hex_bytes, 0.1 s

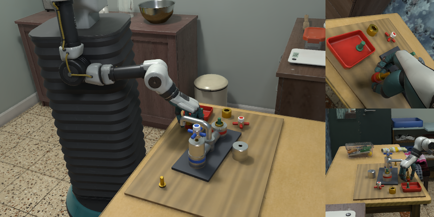R 50 651 1007, -1 100 0, 100 1 -5, 26, tips 15 25 124, 24 66 125, 6 67 125, -10 42 56, -22 42 51. Base. Camera 682, -3 50 87, 100 7 0

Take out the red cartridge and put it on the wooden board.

8067FB78D8008008009B68008008008008008008008008008007F180C8008007F3800800800
